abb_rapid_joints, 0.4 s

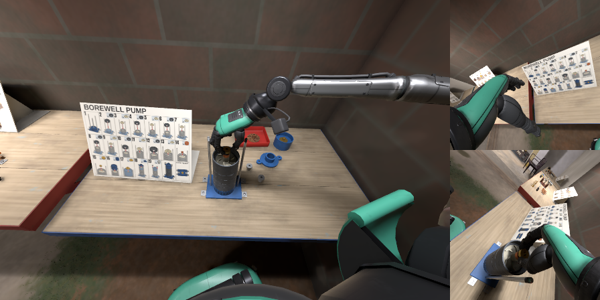R joints 128 69 -126 121 114 -44 -34, 425 -156 973, 6 1 -100, 30 95 3, 16, tips 13 29 124, 23 58 124, 8 63 125, -10 43 56, -22 42 51. L joints 92 62 -40 120 80 -109 47, 426 247 1210, 0 0 -100, -100 0 0, 96, tips 15 12 123, 21 -106 124, 4 -106 125, -13 -107 122, -28 -104 102. Torso joints 254. Base. Head -20 40. Camera 129 -29 1307, 64 -26 -72, -34 -94 4
T_ROB_R: MoveAbsJ [128.2,68.7,-126.0,121.5,114.3,-43.7,-34.0], vmax, fine, tool0;
T_ROB_R: g_MoveTo 16.0;
T_ROB_R: Set_thumb [13.1,29.2,124.2];
T_ROB_R: Set_index [23.3,57.6,124.2];
T_ROB_R: Set_middle [7.9,62.9,124.7];
T_ROB_R: Set_ring [-10.3,43.1,56.0];
T_ROB_R: Set_little [-22.0,42.0,51.0];
T_ROB_L: MoveAbsJ [92.3,62.5,-39.9,119.6,79.7,-108.9,47.3], vmax, fine, tool0;
T_ROB_L: g_MoveTo 96.0;
T_ROB_L: Set_thumb [15.1,12.0,123.1];
T_ROB_L: Set_index [21.1,-105.7,124.2];
T_ROB_L: Set_middle [4.0,-106.2,125.3];
T_ROB_L: Set_ring [-12.5,-106.9,121.5];
T_ROB_L: Set_little [-28.1,-104.4,102.2];
Set_torso [253.6];
Set_base [0.0,0.0,0.0];
Set_head [-20.0,40.1];

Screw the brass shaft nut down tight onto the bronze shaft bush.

T_ROB_R: MoveAbsJ [125.3,71.0,-121.7,133.9,71.5,-47.6,31.7], vmax, fine, tool0;
T_ROB_R: g_MoveTo 0.9;
T_ROB_R: Set_thumb [16.3,55.4,115.0];
T_ROB_R: Set_index [21.6,47.9,120.2];
T_ROB_R: Set_middle [5.7,47.9,117.2];
T_ROB_R: Set_ring [-10.4,43.4,55.8];
T_ROB_R: Set_little [-21.3,41.1,51.6];
T_ROB_L: MoveAbsJ [92.0,62.6,-40.0,119.9,79.6,-108.8,47.4], vmax, fine, tool0;
Set_torso [255.0];
